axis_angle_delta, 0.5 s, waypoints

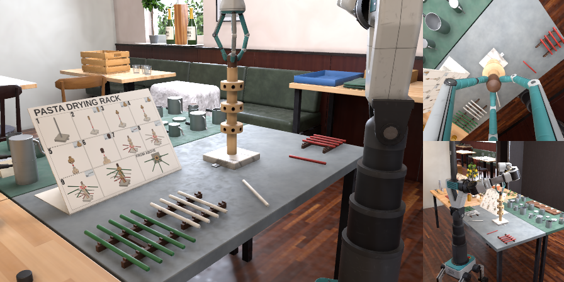R 469 -239 365, 0 0 -100, -98 18 0, 30, tips 0 -21 199, 18 12 198, -20 10 199. Base. Camera 172 1029 470, 27 -92 -29, -96 -28 -1

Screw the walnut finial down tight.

position: 0.0 0.1 0.1; rotation: -0.02 -0.01 -1.00 5.7; gripper: 1.6; thumb: 0.0 2.8 -1.0; index: -3.7 -1.9 -1.8; middle: 3.6 -2.4 -1.8
base: 0.0 0.0 0.0
